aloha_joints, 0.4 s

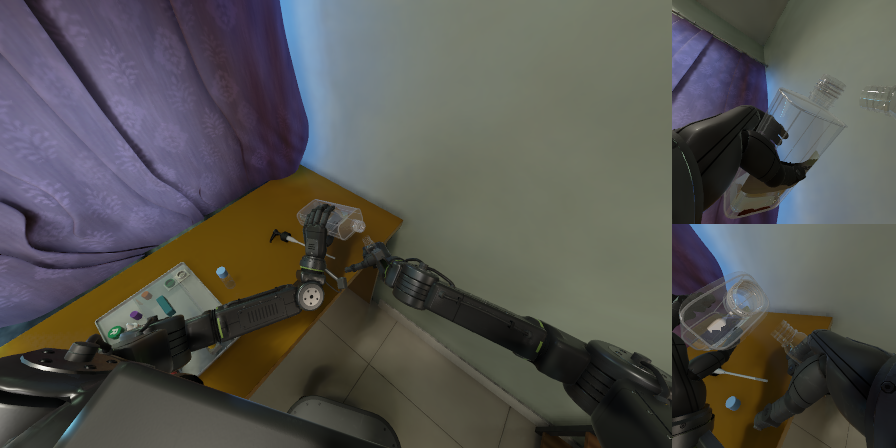R joints 45 32 -78 111 10 -49 126, 480 55 874, 8 80 -60, 96 -21 -16, 29, tips 13 -12 102, 14 28 52, 4 31 57, -8 27 50, -20 33 46. L joints 16 33 -56 97 80 64 -39, 538 132 940, 98 -18 -7, -12 -27 -96, 43, tips 15 -11 104, 17 -67 105, 3 -66 105, -11 -65 102, -23 -65 91. Torso joints 729. Base. Head 14 49. Camera 129 20 1397, 64 16 -75, 25 -97 0
[0.278, 0.571, -0.970, 1.693, 1.392, 1.119, -0.686, 0.53, 0.015, -0.011, 0.104, 0.017, -0.067, 0.105, 0.003, -0.066, 0.105, -0.011, -0.065, 0.102, -0.023, -0.065, 0.091, 0.791, 0.557, -1.367, 1.943, 0.171, -0.862, 2.194, 0.36, 0.013, -0.012, 0.102, 0.014, 0.028, 0.052, 0.004, 0.031, 0.057, -0.008, 0.027, 0.050, -0.020, 0.033, 0.046, 0.729, 0.000, 0.000, 0.000, 0.251, 0.849]

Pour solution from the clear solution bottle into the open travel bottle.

[0.284, 0.577, -0.975, 1.691, 1.376, 1.112, -0.697, 0.35, 0.013, -0.039, 0.097, 0.017, -0.055, 0.103, 0.003, -0.056, 0.103, -0.010, -0.061, 0.101, -0.023, -0.065, 0.091, 0.791, 0.557, -1.367, 1.944, 0.170, -0.862, 2.194, 0.41, 0.013, -0.012, 0.102, 0.014, 0.033, 0.047, 0.004, 0.035, 0.050, -0.008, 0.030, 0.046, -0.017, 0.035, 0.046, 0.730, 0.000, 0.000, 0.000, 0.248, 0.848]
